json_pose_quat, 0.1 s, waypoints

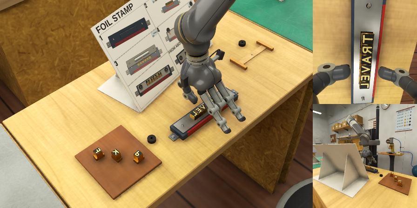R 463 379 41, -10 -3 -99, -99 -7 10, 46, tips 0 -36 158, 30 122 159, 0 33 160, -30 122 160. Camera -109 920 882, 58 -38 -72, -61 -79 -7
{"arm": {"position": [0.463, 0.379, 0.041], "rotation": [0.046, 0.730, -0.681, -0.027], "gripper": 0.046, "thumb": [0.000, -0.036, 0.158], "index": [0.030, 0.122, 0.159], "middle": [0.000, 0.033, 0.160], "ring": [-0.030, 0.122, 0.160]}}

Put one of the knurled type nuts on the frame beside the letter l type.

{"arm": {"position": [0.464, 0.394, 0.047], "rotation": [0.050, 0.729, -0.682, -0.024], "index": [0.030, 0.125, 0.156], "middle": [0.000, 0.033, 0.161], "ring": [-0.030, 0.126, 0.156]}}
